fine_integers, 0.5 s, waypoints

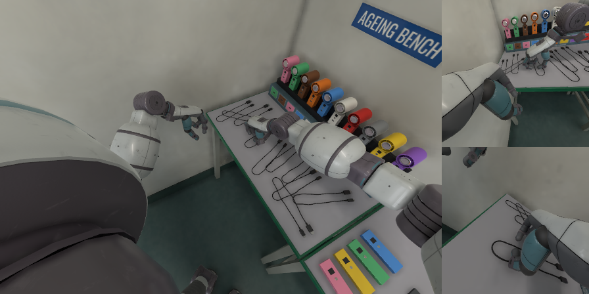R 667 218 2, 4 7 -100, 48 88 8, 11, tips 24 36 133, 26 81 135, 9 54 93. L 493 398 93, -2 -35 -94, -99 13 -3, 11, tips 21 -36 153, 23 -80 155, 8 -54 93. Base. Camera 107 39 743, 48 31 -82, 54 -84 0
66734,21808,171,7671,30202,1275,1120,2381,3590,13349,2596,8089,13524,856,5409,9282,49347,39811,9344,18843,-21664,3646,1124,2110,-3556,15320,2306,-8023,15500,834,-5419,9332,0,0,0

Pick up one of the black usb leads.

66745,21806,-512,7669,30204,1272,311,2377,4092,13330,2672,7249,13534,857,5413,9317,49342,39812,9311,18842,-21661,3642,1108,2112,-3537,15323,2279,-8067,15504,830,-5411,9334,3,5,1
